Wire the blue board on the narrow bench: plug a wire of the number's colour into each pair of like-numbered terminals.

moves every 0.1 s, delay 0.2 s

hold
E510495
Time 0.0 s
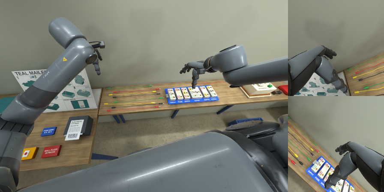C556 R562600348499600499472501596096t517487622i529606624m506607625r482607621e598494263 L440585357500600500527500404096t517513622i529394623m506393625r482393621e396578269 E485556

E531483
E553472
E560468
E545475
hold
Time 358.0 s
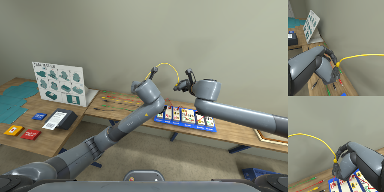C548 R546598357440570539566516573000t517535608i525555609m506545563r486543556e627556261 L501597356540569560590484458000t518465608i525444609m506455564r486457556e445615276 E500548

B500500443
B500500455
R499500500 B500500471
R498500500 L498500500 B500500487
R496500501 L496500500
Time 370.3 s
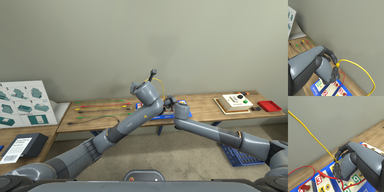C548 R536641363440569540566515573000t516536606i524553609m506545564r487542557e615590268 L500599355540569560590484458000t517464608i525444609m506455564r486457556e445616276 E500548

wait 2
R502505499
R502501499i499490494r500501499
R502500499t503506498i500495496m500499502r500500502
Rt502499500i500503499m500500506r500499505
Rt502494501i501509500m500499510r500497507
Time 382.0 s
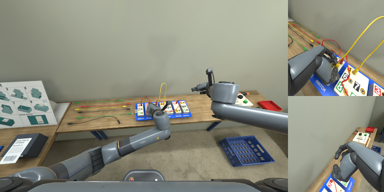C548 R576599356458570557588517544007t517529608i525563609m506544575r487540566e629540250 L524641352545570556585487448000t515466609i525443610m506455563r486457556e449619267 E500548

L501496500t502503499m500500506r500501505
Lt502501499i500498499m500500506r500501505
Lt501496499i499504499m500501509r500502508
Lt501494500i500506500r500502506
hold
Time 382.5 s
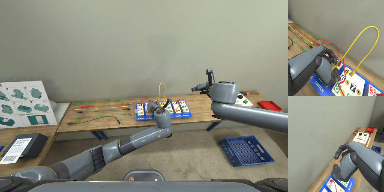C548 R576599356458570557588516544007t517529608i525563609m506544575r487540566e629540250 L525638353545570556585487448006t517470608i525438609m506455569r487458561e450619268 E500548

Lt500497500i499505500
Lt500498500i500505500
Lt500502500i500501500
Lt501497498i500504497m500500499r500500499
Lt501493496i499507495m500500497r500500497
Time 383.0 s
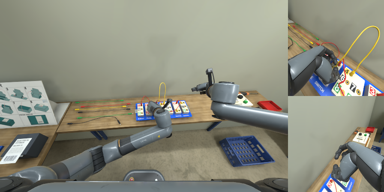C548 R576599356458570557588517544007t517529608i525563609m506544575r487540566e629540250 L525638353545570556585487448000t517465608i525445610m506456575r487460567e450619268 E500548

Lt501490495i499509494
Lt502490495m500500497r500500497
L499501500t502489495i499510494m500500497r500500497
L499502501m500500497r500500497e498499503
L499503501m500500497r500500497
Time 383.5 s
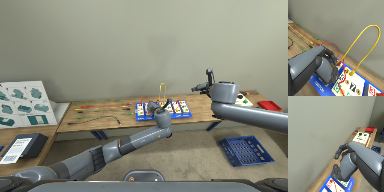C548 R576599356458570557588517544007t517529608i525563609m506544575r487540566e629540250 L525638353545570556585487448000t516464607i524447608m506456572r487460563e450619268 E500548

L499505501m500500497r500500497
L499507501
L499509501t503489495m500500497r500499498
L498510501
L498510501
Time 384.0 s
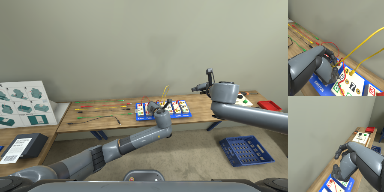C548 R576599356458570557588516544007t517529608i525563609m506544575r487540566e629540250 L525638353545569556584487448000t516464607i524449607m506456567r487460559e449619269 E500548

Lm500499498r500499499
hold
hold
L499511501
L500513502
L500515502
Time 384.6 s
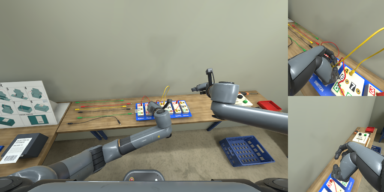C548 R576599356458570557588516544007t517529608i525563609m506544575r487540566e629540251 L525638353545569556584487448000t516464607i524449606m506455564r487458557e449619270 E500548

L499516502
L499516501
hold
hold
L498516501
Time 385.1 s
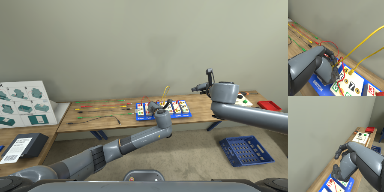C548 R576599356458570557588516544007t517529608i525563609m506544575r487540566e629540251 L526639354546568557584487448000t516464607i524449605m506455564r487458557e450619270 E500548

L499517502
L499518502
L499519502
hold
hold
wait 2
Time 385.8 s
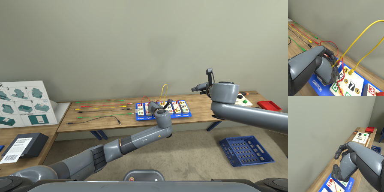C548 R576599356458570558588516544007t517529608i525563609m506544575r487540566e629541251 L527639355546568557584487448000t517464606i524450604m506455564r487458557e451619270 E500548

L498511501t501491497i500505499r500499500
L497499500t500499500i500499500m500501504r500501503
L497491499t499506502i501491502m500501509r500501504
L497489498t499509502i501488502m500499508r500502509
L496490496t499508502i501489502m500500506
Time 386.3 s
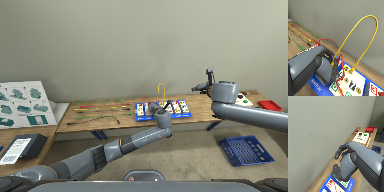C548 R576599356458570557588517544007t517529608i525563609m506544575r487540566e628540249 L526642354545570555585487448000t518460606i524450607m506456565r487458558e450619269 E500548

L496493496t500505501i501493501m500500504
L497496498t500501500
Li500499500
Li500502500
Lt500496500i500503500
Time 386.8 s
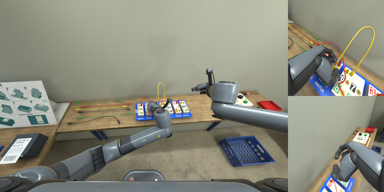C548 R576599356458570557588517544007t517529608i525563609m506544575r487540566e629540250 L525637353545570556585487448007t517470608i525436609m506456575r487460566e450619268 E500548

Lt500495500i500505500e498498503
L500501500t500497500i500505500
Lt500498500i500505500
Lt500498500i500505500
Lt500498500i500505500
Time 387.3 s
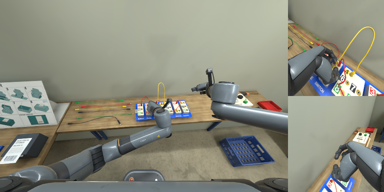C548 R576599356458570557588517544007t517529608i525563609m506544575r487540566e629540250 L525638353545570556585487448000t517465608i525441609m506456575r487460566e449619269 E500548

Lt500497500i500506500
Lt500498499i500503498
Lt501493497i500506496m500500497r500500498
Lt501489495i499509494r500500497
Li499510494m500500497
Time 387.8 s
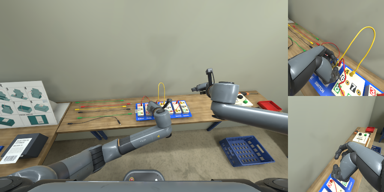C548 R576599356458570557588517544007t517529608i525563609m506544575r487540566e629540250 L525638353545570556585487448000t517464608i524447610m506456575r487460566e449619269 E500548

Lt502489494m500500497r500500497
Lt502488494i499509494m500500497r500500497
L499503500t503488494m500500497
L499504500m500500497r500500497
L499506501m500500497
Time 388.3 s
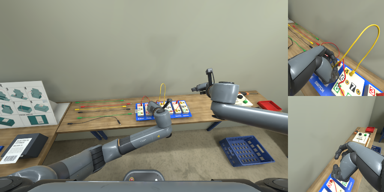C548 R576599356458570557588517544007t517529608i525563609m506544575r487540566e629540250 L525638353545569556584487448000t516463608i524450607m506456570r487460562e449619269 E500548

L498508501
L498510501m500500497r500499498
L498511501
hold
L497510501i500505499m500499498r500499499
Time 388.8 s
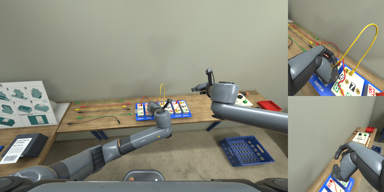C548 R576599356458570557588516544007t517529608i525563609m506544575r487540566e629541250 L525638353545569556584487448000t516463608i524452605m506456566r487459559e449619269 E500548

hold
hold
hold
L499512501
L500514502
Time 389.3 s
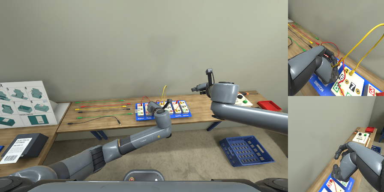C548 R576599356458570557588516544007t517529608i525563609m506544575r487540566e629541251 L525638353546569557584487448000t516463608i524453605m506455563r487458557e449619270 E500548

L500515502
L500516502
L499514501
Lr500499499
hold
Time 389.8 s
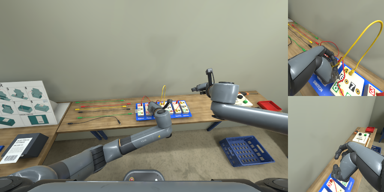C548 R576599356458570557588516544007t517529608i525563609m506544575r487540566e629541251 L526639354545569557584487448000t515463608i524453605m506455563r487458557e450619270 E500548

hold
hold
hold
hold
L499506500t503490495i500503499m500500501r500500501
L499500501t502497498i500496502m500501505r500502504
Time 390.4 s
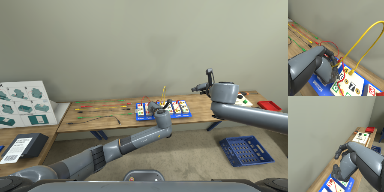C548 R576599356458570557588516544007t517529608i525563609m506544575r487540566e629541251 L526639354546569557584487448000t516463608i524453605m506455563r486457556e450619270 E500548

L499499501t502505500i501487504m500503508r500504507
L498498499t501508501i501485504m500500507r500501507
R498499500 L494496493t501509501i501487502m500500506r500500506
R496499500 L491491488t500505500i500495500m500499505r500500504
R495500500 L488481485i500499500e488502495
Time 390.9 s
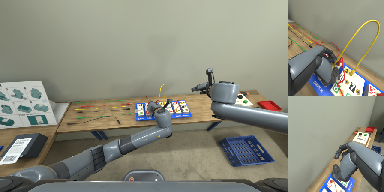C548 R576599356458570557588517544007t517529608i525563609m506544575r487540566e629540250 L525638353545570556585487448003t517468608i525440609m506456571r487460563e450619269 E500548

R495500500 L488468485e490501498
R493500501 L489456486t500499500e496500501
R492500501 L490449489500501501500e501497506
R492500501 L489447494501505505500e498494513
R491501501 L487451497502510510500e492491518
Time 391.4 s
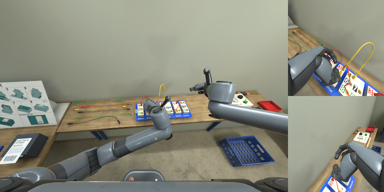C548 R573599356458570557588516544007t517529608i525563609m506544575r487540566e629544251 L519623345545570556584487448007t517471608i525437609m506456575r487460566e446620267 E500548

R489501502 L485464502503515514500
R487500502 L485479507503518516500
R486499502 L485489509503519517500
R486499502 L486493509504519517500
R485500502e497522512 L487494509504519517500e468485512
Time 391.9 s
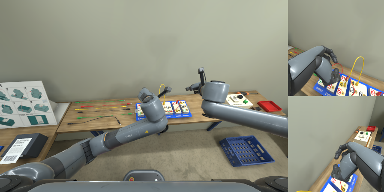C548 R567599357458570557588517544007t517529608i525563609m506544575r487540566e629551255 L512604345541577548570507429007t517470608i525437609m506456575r487460566e439615275 E500548

R484500502e495529512 L488495509503519517500e468483511
R484500503e493532512 L488496509503519517500e469482509
R484500503e491531513 L487496509504519517500
R483499502501500500500e490530512 L487496509504519517500
R483499502e488530512 L487495509503519517500
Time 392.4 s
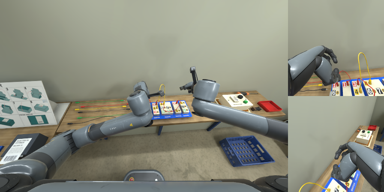C548 R559599358458571557588517544007t517529608i525563609m506544575r487540566e627564262 L505602350530587540535529411007t517470608i525437609m506456575r487460566e423607280 E500548

R484500502e487529511 L487495509503519517500
R484500502e485526512 L488496509503519517500
R485500502e486519512 L488496508503519517500
R485500502e490511512 L488495508503520517500
R486500502 L487495508503519517500
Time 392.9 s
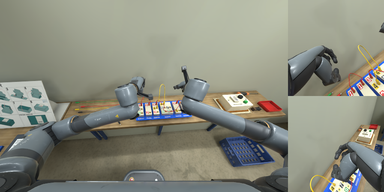C548 R550598359458570558588516545007t517529608i525563609m506544575r487540566e620579268 L497600354514592537490539408007t517470608i525437609m506456575r487460566e408595283 E500548

R487499502 L487496508504519517500
R489500501 L488496508504519517500
R490499501 L488496508503519517500
R491500501 L488496508503519517500
R492499501 L488496508503519517500
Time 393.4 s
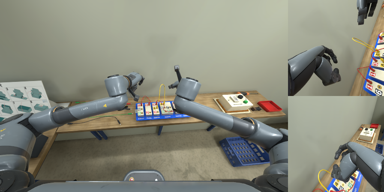C548 R544598360458570558588516545007t517529608i525563609m506544575r487540566e615583274 L490598359498591541447534422007t517470608i525437609m506456575r487460566e397581284 E500548

R494500501 L488496507503518516500
R495500501 L489496506503517514500
R495500500 L491498505502513511500
R496500500 L494499504501509509500
L497499502501505505500
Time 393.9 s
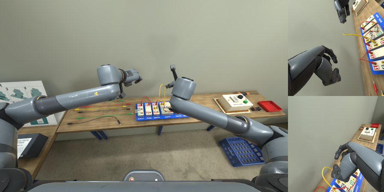C548 R540598360458570558588516545007t517529608i525563609m506544575r487540566e612585277 L484596363487587548418517446007t517470608i525437609m506456575r487460566e392567284 E500548

hold
hold
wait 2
B500500501
B500500507
B500500519
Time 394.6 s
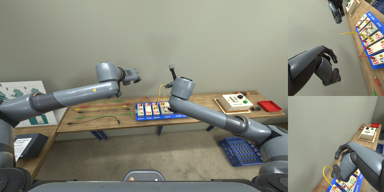C548 R539598360458570558588516545007t517529608i525563609m506544575r487540566e611585278 L482596363484585550413513452007t517470608i525437609m506456575r487460566e391563284 E500548

R499499500 L499500500 B500500534
R497499500 L497500499 B500500548
B500500558
R497500500 B500500566
L499499500 B500500572
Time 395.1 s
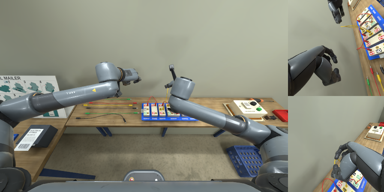C548 R539598360458570558588516545007t517529608i525563609m506544575r487540566e612585276 L482596363484585550413512451007t517470608i525437609m506456575r487460566e392563286 E500548

B500500576
B500500577
B500500576
B500500573
B500500566
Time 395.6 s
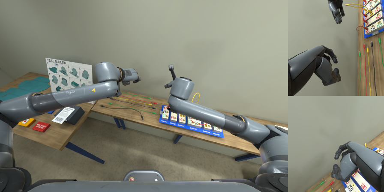C548 R538598361458570558588516545007t517529608i525563609m506544575r487540566e613586275 L482596363484585550413513451007t517470608i525437609m506456575r487460566e392563286 E500548

B500500556
B500500545
R502500500 L502500500 B500500532
B500500520
L502500500
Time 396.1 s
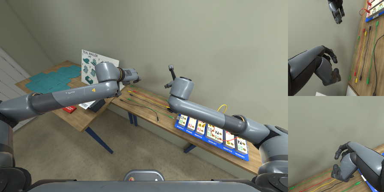C548 R539598361458570558588516545007t517529608i525563609m506544575r487540566e612586277 L482596363485585550413513452007t517470608i525437609m506456575r487460566e392563285 E500548

R502500499 L502500500
hold
hold
hold
hold
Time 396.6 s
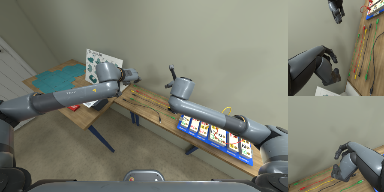C548 R539598360458570558588516545007t517529608i525563609m506544575r487540566e611586278 L482596363484585550413513452007t517470608i525437609m506456575r487460566e391563284 E500548

R500500501t500499500i500502500 L499506505t500505500i500496500
R501501502 L499514512t500507500i501494500
R501501503 L498523519
R501501504 L497530526
R502501504 L496537532
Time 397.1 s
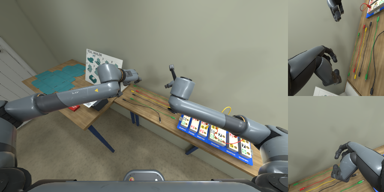C548 R539598361458570558588516545009t517529608i526564609m506544575r487540566e611586278 L482600367484585550413513451014t517475608i526432609m506456575r487460566e392565285 E500548

R502502505 L495541535501501500500
R502502505 L495544536
R502502505 L496543536501500499500
R502501504 L496539533
R502501504 L497533528
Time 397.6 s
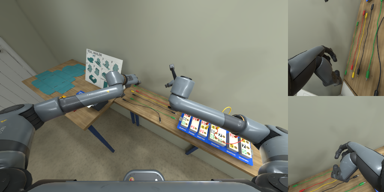C548 R540599363458570558588516545009t517529608i526564609m506544575r487540566e611586278 L480621385485585550413513452016t517477608i526431609m506456575r487460566e399574289 E500548

R501501503 L498524522
R501501502501500500500 L498517515
L499509507501500500500
L499502502
hold
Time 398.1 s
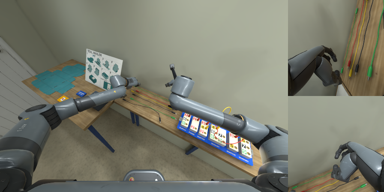C548 R541599365458570558588516545009t517529608i526564609m506544575r487540566e611586278 L478635397485585550413513452016t517477608i526431609m506456575r487460566e408581293 E500548

hold
L500504500503500501500
L499510499506499502500
L498519498510498503500
L497525498513497504500
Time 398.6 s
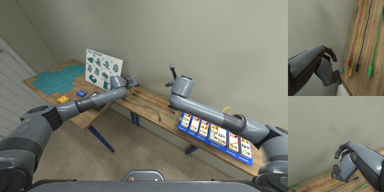C548 R541599365458570558588516545009t517529608i526564609m506544575r487540566e611586278 L478636397484583553413514452016t517477608i526431609m506456575r487460566e409582293 E500548

L497532497514497504500
L498535497512498503500
L499531497507499502500
L499521499503499501500
L499510500502500501500
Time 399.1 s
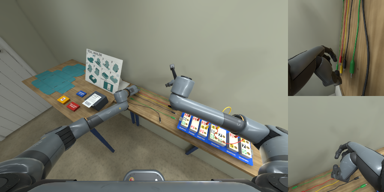C548 R541599365458570558588516545009t517529608i526564609m506544575r487540566e611586278 L477650397477570568414519452016t517477608i526431609m506456575r487460566e417602282 E500548

hold
L500500500500500500500
hold
L500500500
hold
L500502499
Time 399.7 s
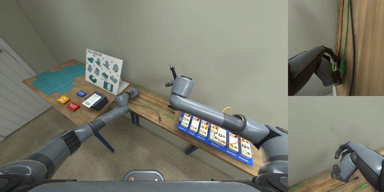C548 R541599365458570558588516545009t517529608i526564609m506544575r487540566e611586278 L477654397476568569414519452016t517477608i526431609m506456575r487460566e421607279 E500548

L500503499
L500504500
L500504500
L500505500
L500505500t501497500i500503500
Lt501495501i499505500
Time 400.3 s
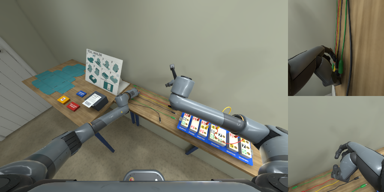C548 R541599365458569558588516545009t517529608i526564609m506544575r487540566e611586278 L477655397476568569414519452016t516477607i526431609m506456575r487460566e422608279 E500548

hold
Lt501497500i499505500
L499505500t501498500i499505500
Li499505500
Lt501498500i500505500
